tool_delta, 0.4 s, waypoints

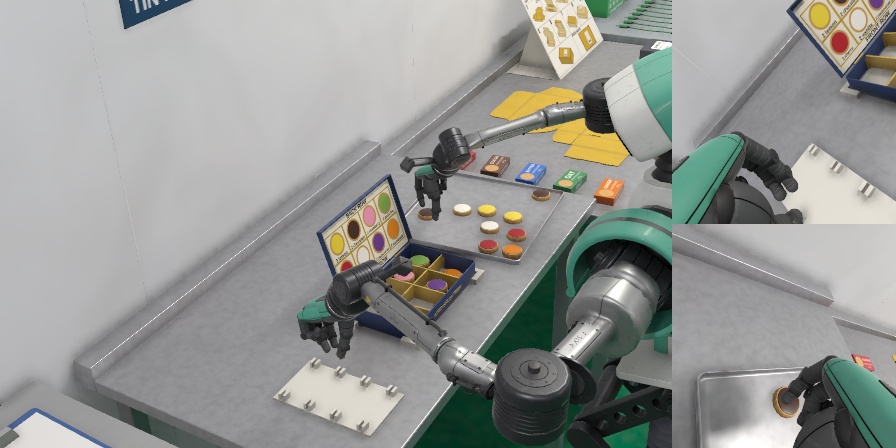R 139 1026 1810, 0 100 0, -35 0 94, 34, tips 15 13 124, 15 81 125, 6 43 74, -10 40 66, -21 39 59. L -69 959 1232, 0 100 1, 60 1 -80, 14, tips 15 -32 124, 23 -62 126, 7 -61 125, -10 -40 66, -21 -39 59. Base. Camera 1089, -4 50 86, 100 7 0

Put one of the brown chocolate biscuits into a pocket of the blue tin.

R476559515499501499499t500500500i500500500m500500499r500501499l500500500 L500500500499500500499t500500500i500500500m500500500r500500500l500500500 B500500500
